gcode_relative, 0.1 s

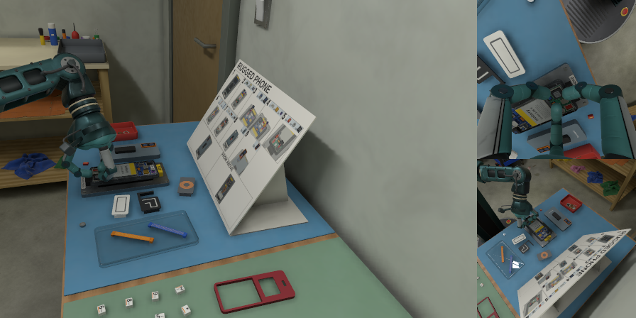R 420 9 34, 1 0 -100, -18 98 0, 22, tips 0 -19 136, 16 10 136, -17 10 136. Base. Camera 192 -693 498, 61 62 -49, 75 -66 9

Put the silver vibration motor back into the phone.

G91 G1 X-8.3 Y-11.9 Z2.3 A0.0 B0.0 C-2.6 S20.1
M100 (index) -1.2 -1.2 -0.6
M100 (middle) 1.1 -0.9 -0.4
